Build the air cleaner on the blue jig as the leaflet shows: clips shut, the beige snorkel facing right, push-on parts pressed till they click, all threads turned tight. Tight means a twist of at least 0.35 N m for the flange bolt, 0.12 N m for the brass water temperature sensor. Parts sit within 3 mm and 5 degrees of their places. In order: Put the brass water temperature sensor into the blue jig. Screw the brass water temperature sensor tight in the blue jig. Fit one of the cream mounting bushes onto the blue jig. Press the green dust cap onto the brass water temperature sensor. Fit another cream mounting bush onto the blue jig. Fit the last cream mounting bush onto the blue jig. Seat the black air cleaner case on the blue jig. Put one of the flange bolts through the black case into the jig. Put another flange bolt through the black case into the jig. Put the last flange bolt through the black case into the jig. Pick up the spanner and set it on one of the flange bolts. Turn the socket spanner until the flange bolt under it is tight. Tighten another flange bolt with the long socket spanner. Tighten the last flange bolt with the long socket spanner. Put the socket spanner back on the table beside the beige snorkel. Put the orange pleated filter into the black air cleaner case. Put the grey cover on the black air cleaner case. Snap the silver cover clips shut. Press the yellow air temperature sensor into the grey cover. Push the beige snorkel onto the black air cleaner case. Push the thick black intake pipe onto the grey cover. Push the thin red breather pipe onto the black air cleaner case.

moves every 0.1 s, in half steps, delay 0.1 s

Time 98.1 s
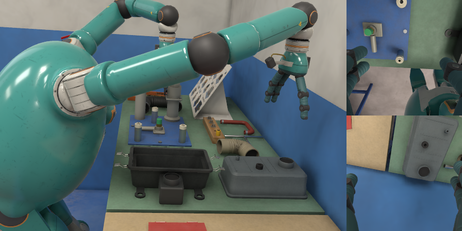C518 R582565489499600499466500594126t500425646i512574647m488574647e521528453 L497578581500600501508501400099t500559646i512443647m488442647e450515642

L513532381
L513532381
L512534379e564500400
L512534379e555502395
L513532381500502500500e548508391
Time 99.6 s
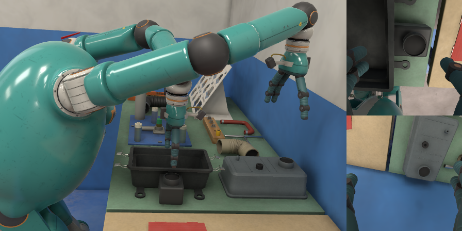C518 R582565489499600500466500594126t500425646i512574647m488574647e521528453 L507607490499600502506502400100t500559646i512442647m488442647e481531558

hold
hold
hold
hold
L503528500499502501500
L503558500
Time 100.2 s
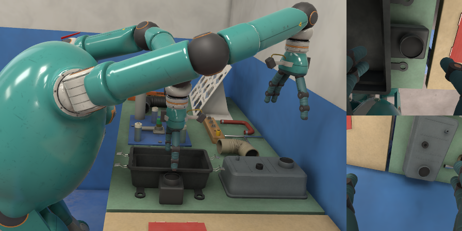C518 R582565489499600500466500594126t500425646i512574647m488574647e521528453 L508607489500600501506501400100t500559646i512442646m488442647e481533557

L501562499
L500548500499500499500
L500538500
L500528500
L500514500
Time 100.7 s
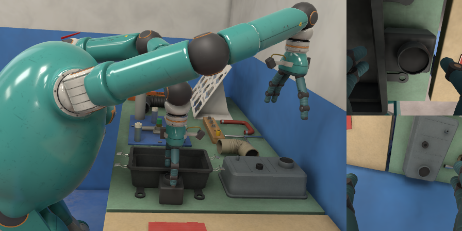C518 R582565489499600500466500594126t500425646i512574647m488574647e521528453 L508620489500600500505500400100t500559646i512442646m488442647e483540556

hold
hold
Lt500494500i500505500m500504500
Lm500505500
Li500505500m500505500
Li500505500m500505500
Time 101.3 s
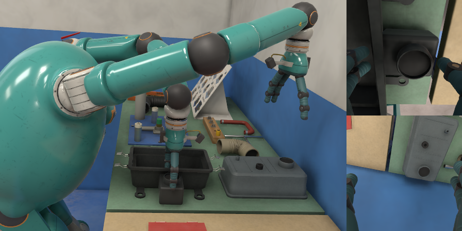C518 R582565489499600500466500594126t500425646i512574647m488574647e521528453 L508623489500600500505500400091t500554646i512446646m488446646e483541556

Li500505500m500505500
Lt500499500i500505500m500505500
Lt500497500i500506500m500505500
Lt500496500i500505500m500505500
Lt500496500i500505500m500505500
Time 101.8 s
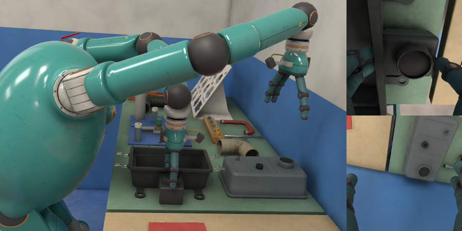C518 R582565489499600500466500594126t500425646i512574647m488574647e521528453 L508623489500600500505500400082t500552646i512453646m488453646e483541556

Lt500496500i500505500m500505500
Lt500496500i500501500m500505500
Lt500496500m500500501
Lt500496500i500499500m500499500
Lt500487499i500512499m500511499
Lt500473495i500524497m500524496
Lt500462490i500533494m500533493
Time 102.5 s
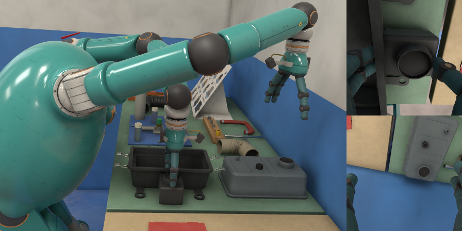C518 R582565489499600500466500594126t500425646i512574647m488574647e521528453 L508623489500600500506500400071t500545646i512457646m488457646e483541556

hold
Lt500460489i500533493m500534493
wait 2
L503460508
L509422520
L521402545
L527404564
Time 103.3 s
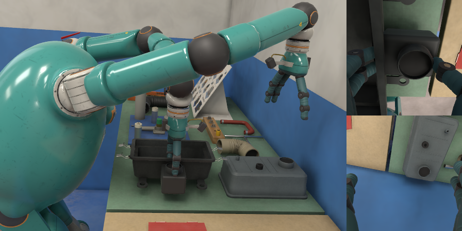C518 R582565489499600500466500594126t500425646i512574647m488574647e521528453 L509612492500600499506499400069t500545645i512458646m488458647e483536559

L535420582
L537444595e501464581
L534468607e501474586
L530482611503498500500e498482589
L522486614e494486591
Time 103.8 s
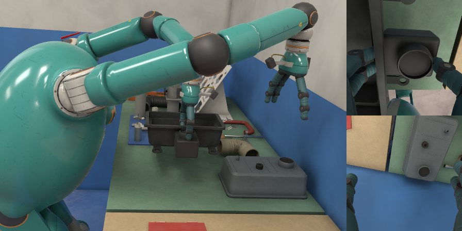C518 R582565489499600500466500594126t500425646i512574647m488574647e521528453 L518597517500600499506499400069t500544645i512458646m488458647e484525580

L513486620e487486595
L499486620e479484595
L487486616501498501500e470484596
L472486614e459482596
L461486612
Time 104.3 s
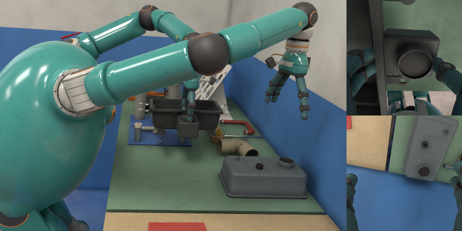C518 R582565489499600500466500594126t500425646i512574647m488574647e521528453 L519594549500600498507498400069t500544645i512458646m488458647e479522608

L451484608
L442486602
L436490600
L435496593e424496574
L443514575e437502558
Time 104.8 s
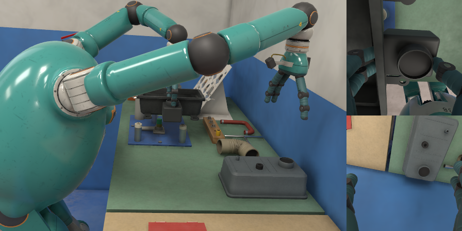C518 R582565489499600500466500594126t500425646i512574647m488574647e521528453 L504592577500600498507498400069t500544645i512458646m488458647e462520635

L459530552e460512539
L480524527
hold
hold
L500496497504498501500
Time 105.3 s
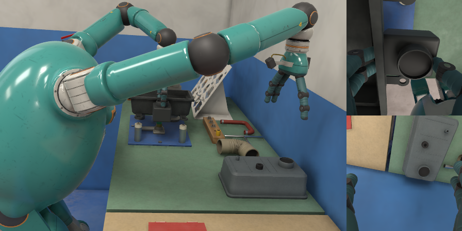C518 R582565489499600500466500594126t500425646i512574647m488574647e521528453 L496597587499600498507498400069t500544645i512458646m488458647e451522646

hold
hold
L500518503506500500500
L500534506508500500500
L500526503507500501500
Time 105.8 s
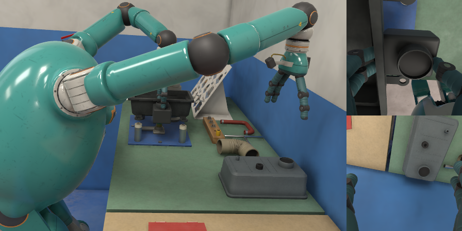C518 R582565489499600500466500594126t500425646i512574647m488574647e521528453 L496598587499600500508500400069t500544645i512458646m488458647e453522645

hold
L500498500
hold
L500498500
L500500500
L500502500503500500500
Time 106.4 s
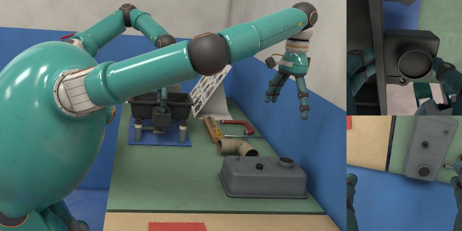C518 R582565489499600499466500594126t500425646i512574647m488574647e521528453 L496602588499600502508502400069t500544645i512458646m488458647e454523645

L499504499
L499504499
L500506500
L500498500
hold
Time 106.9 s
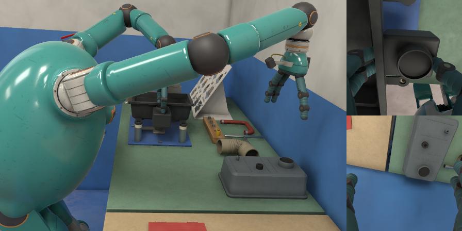C518 R582565489499600500466500594126t500425646i512574647m488574647e521528453 L496602588499600502508502400069t500544645i512458646m488458647e455524645

L500498500
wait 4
L500500500
L500502500
hold
L499502501
L497502500501498501500
hold
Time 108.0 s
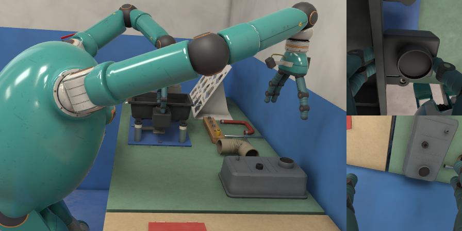C518 R582565489499600500466500594126t500425646i512574647m488574647e521528453 L496602588499600502508502400069t500544645i512458646m488458647e454524645

hold
L500498497
hold
L500500497
L501500499
L503500500
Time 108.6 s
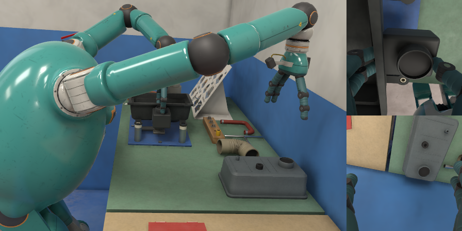C518 R582565489499600499466500594126t500425646i512574647m488574647e521528453 L496603587498600502509502400069t500544645i512458646m488458647e455524645

hold
hold
L499500501
hold
hold
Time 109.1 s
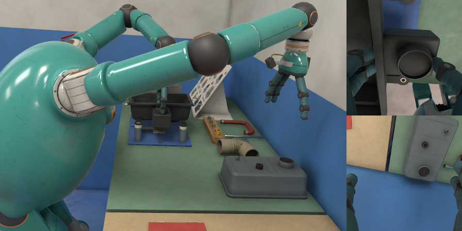C518 R582565489499600500466500594126t500425646i512574647m488574647e521528453 L496603587498600502509502400069t500544645i512458646m488458647e455524645

hold
L500502500
L500506500
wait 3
L499502501503502500500
L497500500
L497502500
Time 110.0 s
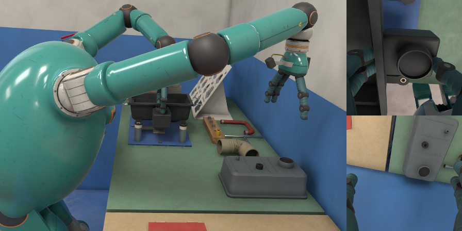C518 R582565489499600500466500594126t500425646i512574647m488574647e521528453 L496603587499600502509502400069t500544645i512458646m488458647e455524645

L500504500
L500502500503500503500
L503504500502500504500
hold
hold
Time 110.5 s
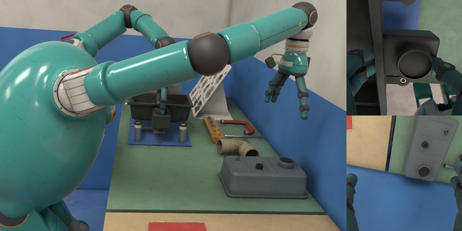C518 R582565489499600500466500594126t500425646i512574647m488574647e521528453 L496603587497600502508502400069t500544645i512458646m488458647e455525645

hold
L500498500
hold
hold
hold
L500498500
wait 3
L500500500500500500500t500472495i500524496m500525495
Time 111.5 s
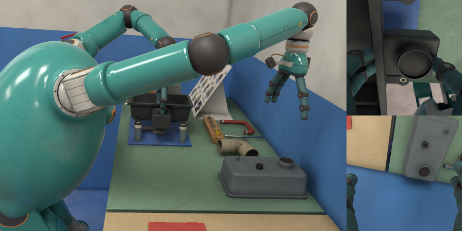C518 R582565489499600500466500594126t500425646i512574647m488574647e521528453 L496603587497600502508502400069t500544645i512458646m488458647e455525645

Lt500492500i500507500m500507500
Lt500501500i500499500m500499500
Lt500502500i500498500m500498500
Lt500503500i500497500m500497500
Lt500504500i500496500m500496500
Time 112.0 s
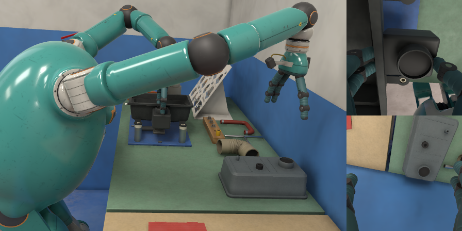C518 R582565489499600500466500594126t500425646i512574647m488574647e521528453 L496603587497600501508502400075t500547645i512455647m488455647e455525645

Lt500507500i500492500m500492500
Lt500505500i500494500m500494500
hold
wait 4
Lt500504501i500496500m500496500
Lt500511502i500489501m500489501
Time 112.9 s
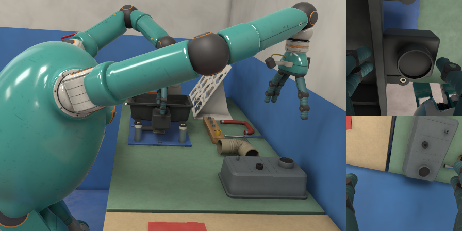C518 R582565489499600500466500594126t500425646i512574647m488574647e521528453 L496603587497600502508502400088t500553645i512448647m488448647e455525645

Lt500515501i500482500m500482500
Lt500517499i500482499m500482499
hold
hold
Li500499500
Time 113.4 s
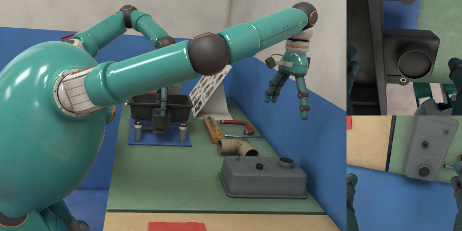C518 R582565489499600500466500594126t500425646i512574647m488574647e521528453 L496603587497600502508502400126t500573646i512427646m488427647e455525645

hold
L500490500t500494500i500506500m500506500
L501456501t500487500i500513500m500513500
L504418507500502500500t500488500i500512500m500512500
L506392517500506500500t500491500i500512500m500511500
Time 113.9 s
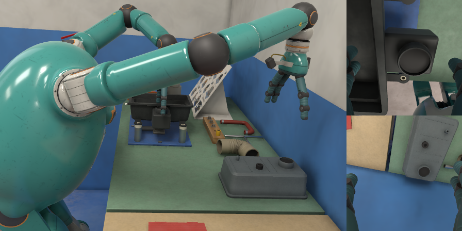C518 R582565489499600499466500594126t500425646i512574647m488574647e521528453 L496599588497600502508502400119t500568646i512433647m488432647e454523645

L506382525500508500500t500494500i500512500m500511500e466464498
L507378528501510501500t500495500i500512500m500512500e467462494
L508380527501510501500t500495500i500512500m500511500e476466491
L509382528500512500500t500493500i500512495m500512497e484472488
L512386536500516500500t500492500i500512491m500512492e488476489
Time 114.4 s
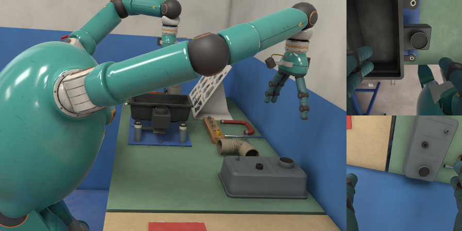C518 R582565489499600499466500594126t500425646i512574647m488574647e521528453 L498568594497600502501502400089t500557646i512451647m488450647e446514644

L523414563499526501500t500491500i500513485m500513487e494494497
L539442589500534500500t500491497i500511488m500512487e502506504
L557468603500542500500t500491493i500510493m500510491e516516504
L571482597500548500500t500491490i500510498m500510496e532514492
L589498581500550500500t500489487i500505500m500506499e553510473
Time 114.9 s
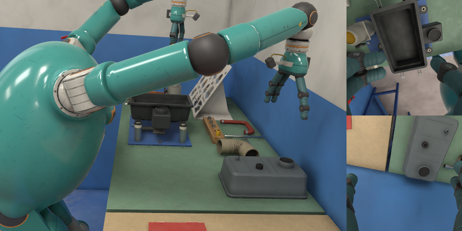C518 R582565489500600500466500594126t500425646i512574647m488574647e521528453 L507547613498600501474500403056t500543643i512471631m488470632e445513644

L604506559501550499500t500489490i500505500m500505500e569506453
L604514535503546497500t500491494i500504500m500504500e579508440
L602520520503540497500t500493498
L591540509501534499500t500494500
L577570503501528499500t500494500m500501500
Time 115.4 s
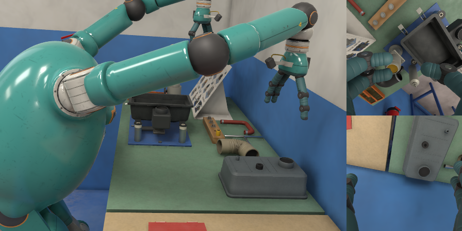C518 R582565489499600499466500594126t500425646i512574647m488574647e521528453 L532548627498600500436499423032t500528630i512479631m488478631e464517630

L559600501503520497500t500495499i500502499m500502499
L538616500503512497500t500498500i500500499m500501500
L525622499501508499500t500498499i500503499m500503499
L520624499500506500500t500499500i500499500m500500501
L520624497500506500500m500499500
